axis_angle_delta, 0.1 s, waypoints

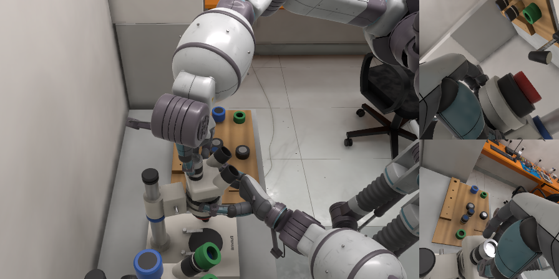R 647 219 1187, 1 1 -100, -35 -94 -2, 40, tips 21 28 153, 34 88 154, 9 88 155. L 621 215 1066, 99 -4 10, 4 100 0, 82, tips 21 -8 153, 34 -109 155, 9 -110 154. Base. Camera 618 868 1893, 0 -71 -70, -100 1 0

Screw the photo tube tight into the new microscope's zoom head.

right position: 0.1 0.0 0.1; rotation: -0.02 -0.01 1.00 36.2; gripper: 4.1; thumb: 0.0 0.0 0.0; index: -0.1 0.2 -0.1; middle: 0.0 0.0 0.0
left position: 0.0 -0.1 0.0; rotation: 0.69 0.53 -0.49 0.4; gripper: 6.7; thumb: 0.1 -2.7 -0.2; index: -0.1 1.3 0.0; middle: 0.0 1.3 -0.1
base: 0.0 0.0 0.0
